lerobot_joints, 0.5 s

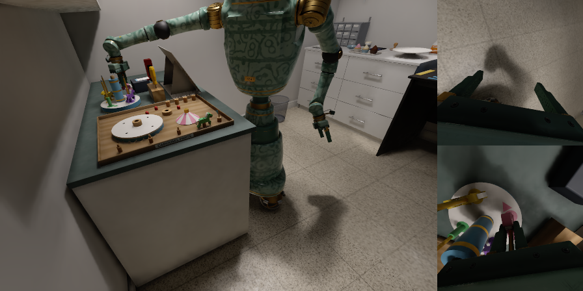R joints 78 65 -82 30 -115 95 11, 424 -703 910, 0 1 -100, -97 -25 0, 16. L joints -47 15 -13 67 -53 -38 31, -123 392 543, 8 46 -89, 84 45 31, 110. Torso joints 338. Base. Camera 1104 468 1233, -67 -49 -55, -56 83 -6
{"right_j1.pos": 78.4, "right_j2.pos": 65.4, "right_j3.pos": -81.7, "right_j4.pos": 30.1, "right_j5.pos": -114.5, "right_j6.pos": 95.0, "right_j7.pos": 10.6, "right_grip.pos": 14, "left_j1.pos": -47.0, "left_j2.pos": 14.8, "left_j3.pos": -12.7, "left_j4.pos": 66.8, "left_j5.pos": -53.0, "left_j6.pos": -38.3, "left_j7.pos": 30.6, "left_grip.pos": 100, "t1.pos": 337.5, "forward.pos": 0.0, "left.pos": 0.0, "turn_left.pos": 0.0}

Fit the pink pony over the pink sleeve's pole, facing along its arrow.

{"right_j1.pos": 78.3, "right_j2.pos": 65.6, "right_j3.pos": -81.6, "right_j4.pos": 30.5, "right_j5.pos": -114.5, "right_j6.pos": 95.0, "right_j7.pos": 10.9, "right_grip.pos": 29, "left_j1.pos": -47.0, "left_j2.pos": 14.8, "left_j3.pos": -12.7, "left_j4.pos": 66.8, "left_j5.pos": -53.0, "left_j6.pos": -38.3, "left_j7.pos": 30.6, "left_grip.pos": 100, "t1.pos": 337.5, "forward.pos": 0.0, "left.pos": 0.0, "turn_left.pos": 0.0}
